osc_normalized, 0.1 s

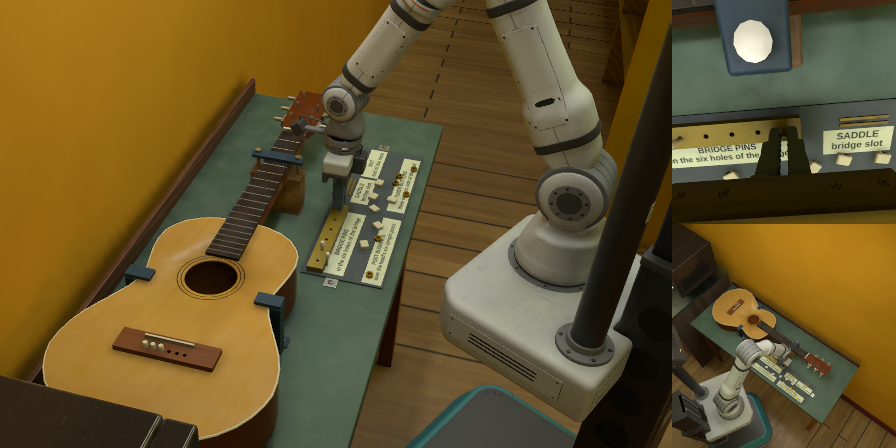R 460 120 36, 0 0 -100, 47 -88 0, 7. Base. Camera -342 1083 940, 51 -61 -61, -74 -67 5

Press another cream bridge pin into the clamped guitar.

[0.000, 0.000, 0.005, 0.000, 0.000, 0.000, 1.00, 0.000, 0.000, 0.000]
